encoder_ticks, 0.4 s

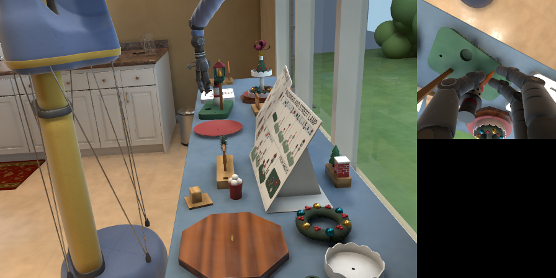R joints 88 6 -117 95 -66 -8 96, 681 97 126, 6 -5 -100, 14 99 -5, 13, tips 0 -14 177, 15 29 178, -15 15 178. Torso joints 913. Base. Camera -253 -1685 570, 43 83 -35, 87 -48 -8
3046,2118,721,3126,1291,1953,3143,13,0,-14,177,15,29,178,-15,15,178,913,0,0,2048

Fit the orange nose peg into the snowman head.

3046,2122,720,3124,1292,1951,3139,0,0,-11,176,15,28,178,-15,10,176,913,0,0,2048
